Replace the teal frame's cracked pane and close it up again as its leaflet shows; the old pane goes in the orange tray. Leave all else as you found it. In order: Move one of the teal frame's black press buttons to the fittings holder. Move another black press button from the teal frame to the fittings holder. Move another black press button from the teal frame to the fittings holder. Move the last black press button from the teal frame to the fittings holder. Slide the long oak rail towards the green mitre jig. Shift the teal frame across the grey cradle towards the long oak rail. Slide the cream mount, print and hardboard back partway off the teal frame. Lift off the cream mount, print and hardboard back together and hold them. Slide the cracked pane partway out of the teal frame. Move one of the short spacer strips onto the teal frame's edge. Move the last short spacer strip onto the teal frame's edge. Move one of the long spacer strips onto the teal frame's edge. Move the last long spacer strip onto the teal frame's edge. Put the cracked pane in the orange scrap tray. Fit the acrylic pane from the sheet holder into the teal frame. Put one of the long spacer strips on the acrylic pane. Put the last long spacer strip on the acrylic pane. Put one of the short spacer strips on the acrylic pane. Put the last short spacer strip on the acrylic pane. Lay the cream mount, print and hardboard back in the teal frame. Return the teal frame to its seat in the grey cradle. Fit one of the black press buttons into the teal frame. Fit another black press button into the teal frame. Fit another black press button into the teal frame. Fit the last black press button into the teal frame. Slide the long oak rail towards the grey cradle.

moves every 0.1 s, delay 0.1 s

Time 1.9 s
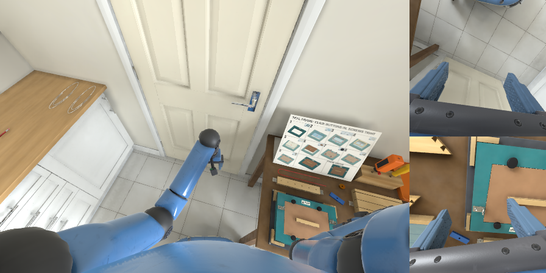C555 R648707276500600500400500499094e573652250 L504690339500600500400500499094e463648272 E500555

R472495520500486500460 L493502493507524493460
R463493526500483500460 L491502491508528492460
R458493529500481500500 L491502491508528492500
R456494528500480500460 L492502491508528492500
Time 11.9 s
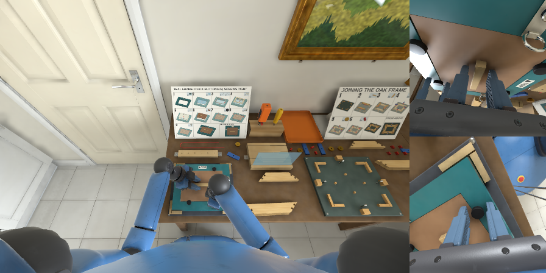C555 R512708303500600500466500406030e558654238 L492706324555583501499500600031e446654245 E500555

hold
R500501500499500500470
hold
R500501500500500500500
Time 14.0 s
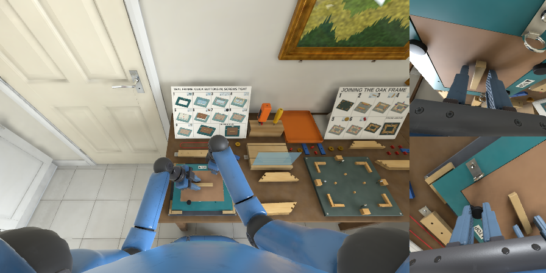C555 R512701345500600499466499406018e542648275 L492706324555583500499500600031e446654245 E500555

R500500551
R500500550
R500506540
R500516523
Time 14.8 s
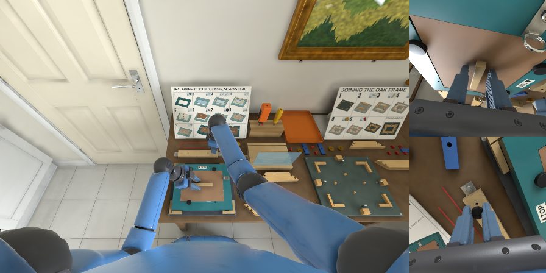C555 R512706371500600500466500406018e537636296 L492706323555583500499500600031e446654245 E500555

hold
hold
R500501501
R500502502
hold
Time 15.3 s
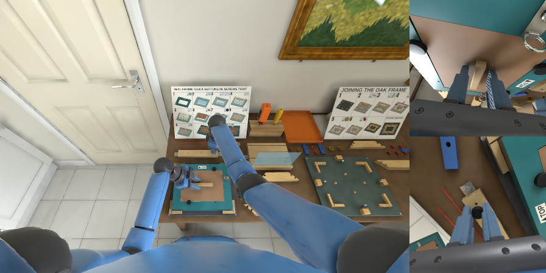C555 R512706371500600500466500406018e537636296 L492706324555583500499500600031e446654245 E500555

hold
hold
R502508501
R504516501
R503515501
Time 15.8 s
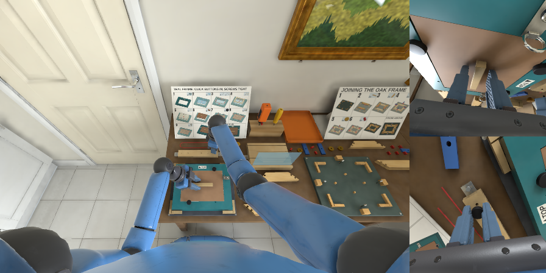C555 R513708371500600500466500406018e537636296 L492706324555583500499500600031e446654245 E500555

R501511501
hold
R500506500
hold
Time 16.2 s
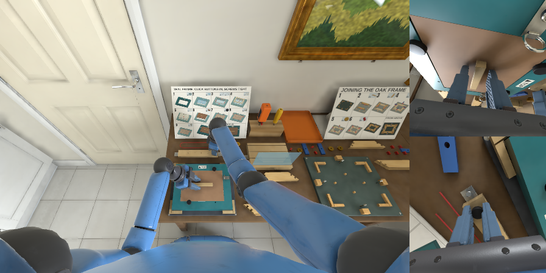C555 R513711371500600500466500406018e537635297 L492706324555583501499499600031e446654246 E500555

hold
R500503501
R500501501
hold
hold
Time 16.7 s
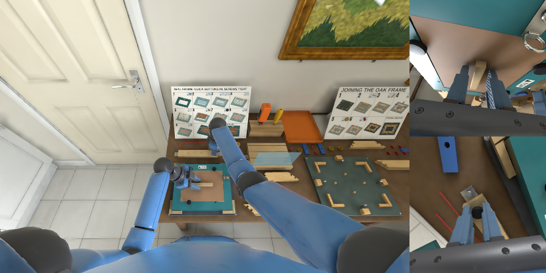C555 R513711371500600500466500406018e537635297 L492706324555583500499500600031e446654245 E500555

hold
hold
R500502501
R500503501
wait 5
R501503501
R501503500
R500503500
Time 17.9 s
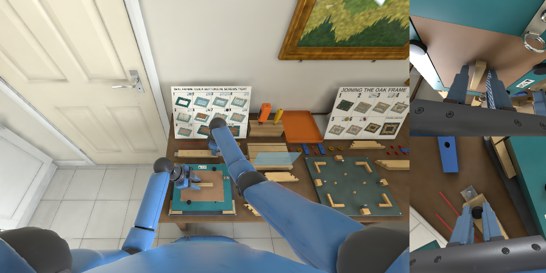C555 R513711371500600500466500406018e537636297 L492706324555583501499500600031e446654245 E500555

R499504500
hold
R499503500
R498503501
hold
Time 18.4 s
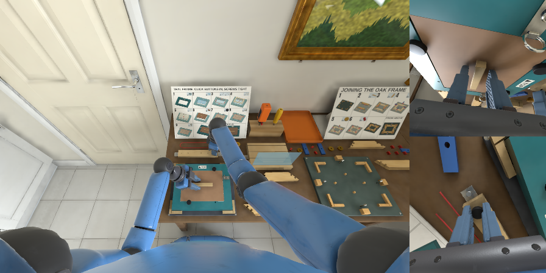C555 R513711371500600500466500406018e537635297 L492706324555583501499500600031e446654245 E500555

R500503502
hold
R501503502
R502503501
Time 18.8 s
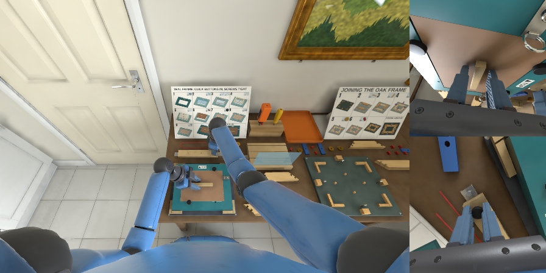C555 R513711371500600500466500406018e537635298 L492706324555583501499500600031e446654245 E500555

R503503501
R503503500
R502504498
hold
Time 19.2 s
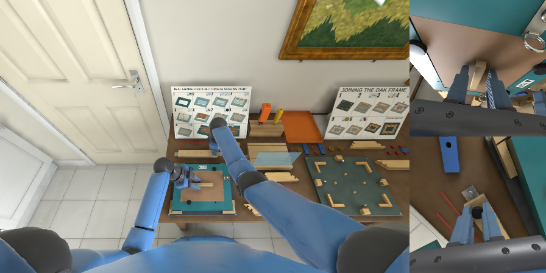C555 R514711371499600500466500406018e537635297 L492706324555583501499500600031e446654245 E500555

R501503497
R500503497
R499504498
R498504498
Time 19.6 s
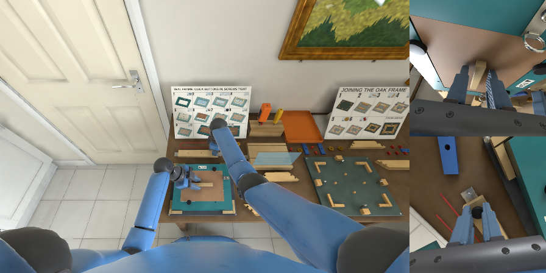C555 R514711371500600501466501406018e537636296 L492706324555583500499500600031e446654245 E500555

R497504499
R497504500
R497503500
R497503501
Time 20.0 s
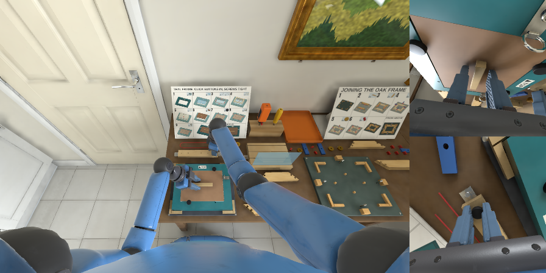C555 R513711371500600500466500406018e537636296 L492706324555583501499500600031e446654245 E500555

R498504502
R498504502
R499503503
hold
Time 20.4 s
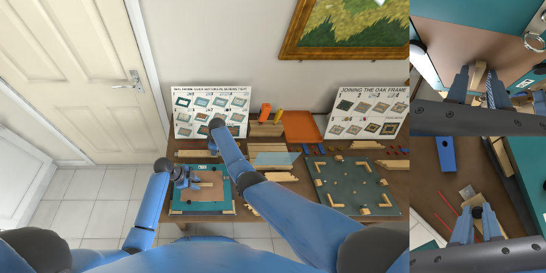C555 R513711371500600500466500406018e537635297 L492706324555583501499500600031e446654245 E500555

R500503503
hold
R500501501
R500502501
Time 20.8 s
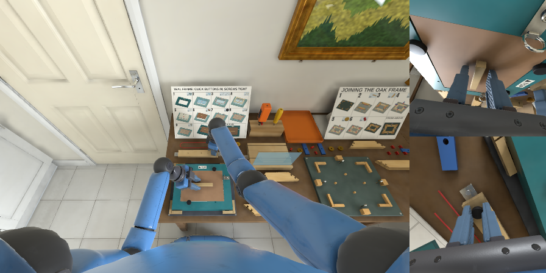C555 R513712371500600500466500406018e537635297 L492706323555583500499500600031e446654245 E500555

R500503501
R500503501
R500504501
R500504501
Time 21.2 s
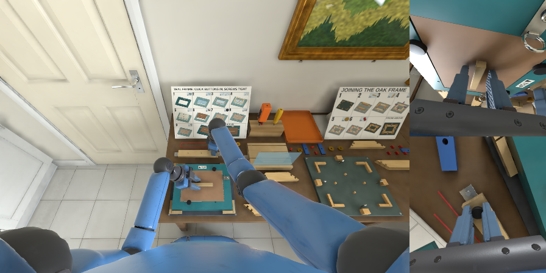C555 R513713371500600500466500406018e536634298 L492706324555583500499500600031e446654245 E500555

R500505501
hold
R500504500
hold
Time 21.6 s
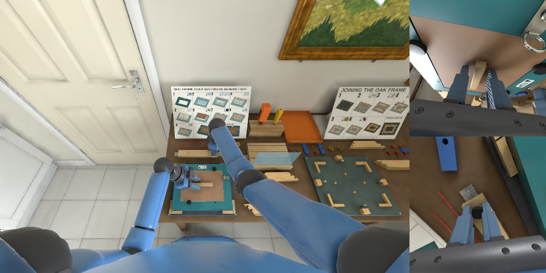C555 R513713372500600500466500406018e536635298 L492706324555583501499500600031e446654245 E500555

hold
hold
R500501501 L500501501500500500500
hold
hold
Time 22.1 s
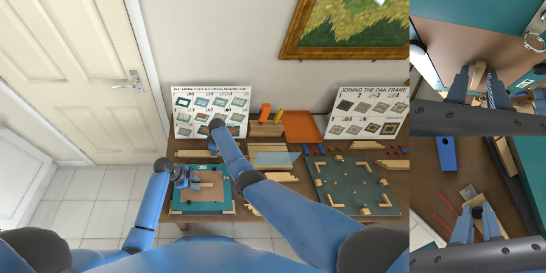C555 R513713371500600500466500406018e537635297 L492706323555583500500500600031e446654245 E500555

hold
hold
R500501501500500500512
hold
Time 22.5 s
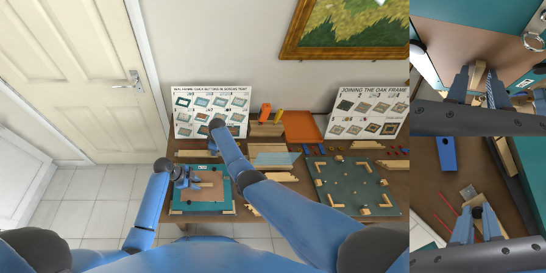C555 R513713371500600500466500406018e537635298 L492706323555583501500500600031e446654245 E500555

hold
hold
hold
hold
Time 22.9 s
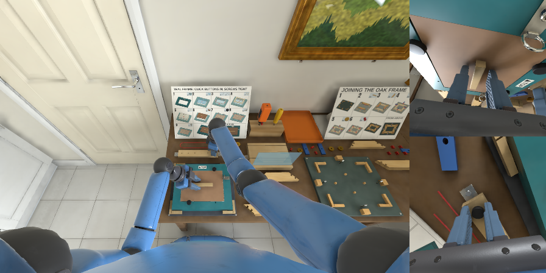C555 R513713371500600500466500406030e537634298 L492706323555583500500500600031e446654244 E500555

R500498500
R500489500
R500480499
R499477494
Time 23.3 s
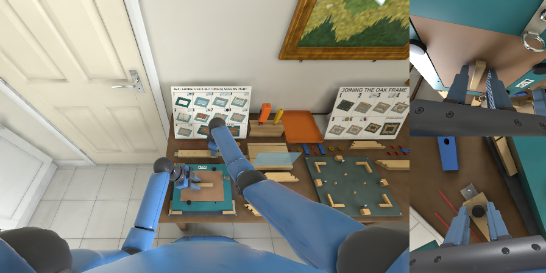C555 R513709371500600500466500406030e537636296 L492706323555583500500500600031e446654244 E500555

R499480487
R499489474500500500500
R498497463
R498501458
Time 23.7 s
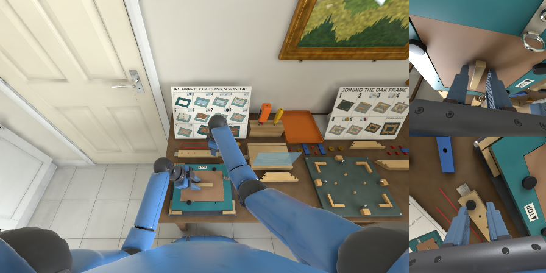C555 R512702362500600500466500406030e539643285 L492706323555583500500500600031e446654244 E500555

R498502458
R498501465
R498501474
R499501487
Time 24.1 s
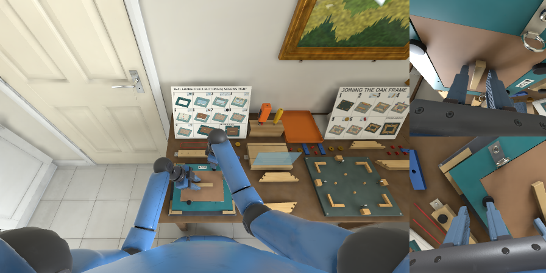C555 R512702347500600501466501406030e542648273 L492706323555583500500500600031e446654245 E500555

R500501496500500500500
hold
hold
hold
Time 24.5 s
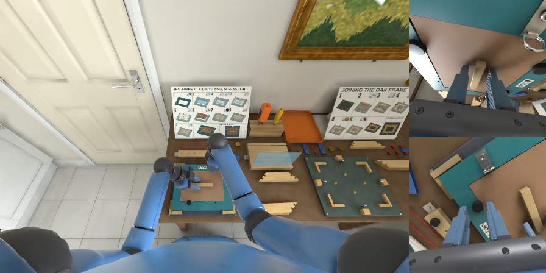C555 R511703344500600501466501406030e543649270 L492706323555583500500500600031e446654244 E500555

hold
hold
R500499499
hold
R500500500
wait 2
R500511501
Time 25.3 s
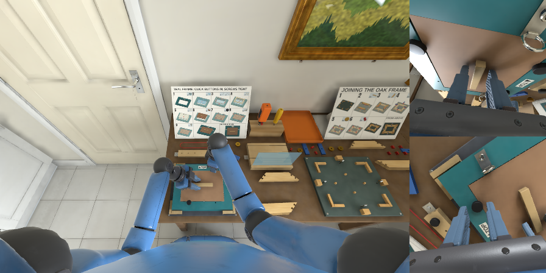C555 R511702343500600501466501406030e543649270 L492706323555583500500500600031e446654244 E500555

R500520501
R500514501
R500504501
hold
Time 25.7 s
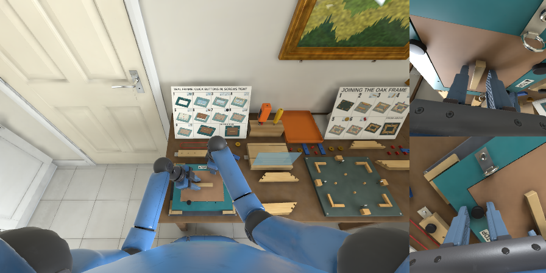C555 R511708344500600501466500406030e543649270 L492706323555583500500500600031e446654244 E500555

hold
R500502500500500500470
hold
hold
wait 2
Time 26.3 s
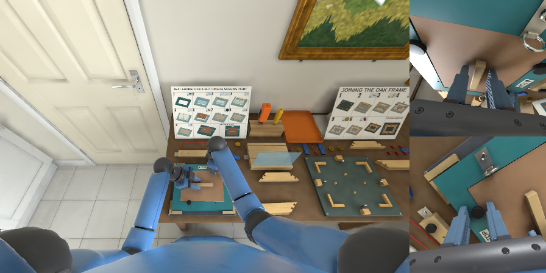C555 R511708344500600501466501406030e543649270 L492706323555583501500500600031e446654245 E500555

R500502500
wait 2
R500500500
R500496500
R500489500
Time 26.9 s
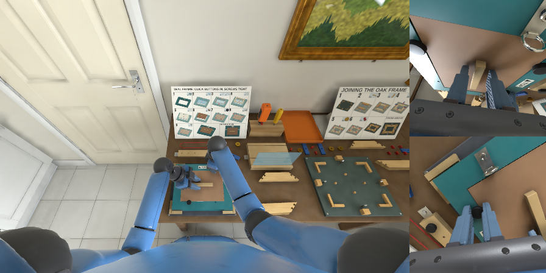C555 R512707344500600501466501406019e543649270 L492706323555583500500500600031e446654244 E500555

R500483500
R497486510
R493496527
R489505541
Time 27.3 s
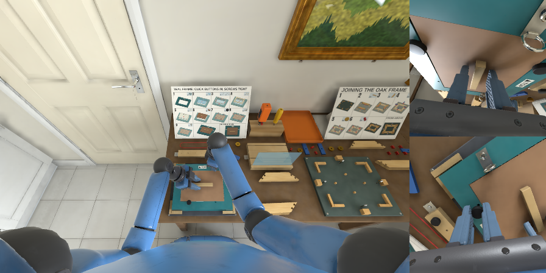C555 R510702347500600501466501406019e541647276 L492706324555583501500500600031e446654245 E500555

R487508547
R489508544
R491507536
R494504524
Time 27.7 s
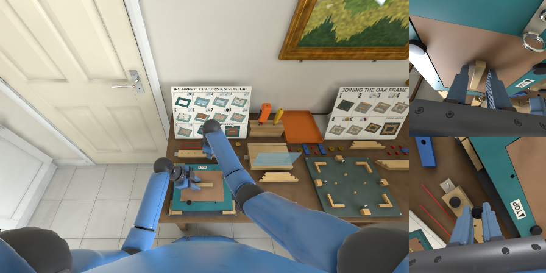C555 R506706366500600500466500406018e534636294 L492706323555583500500500600031e446654244 E500555

R497501510
hold
hold
hold
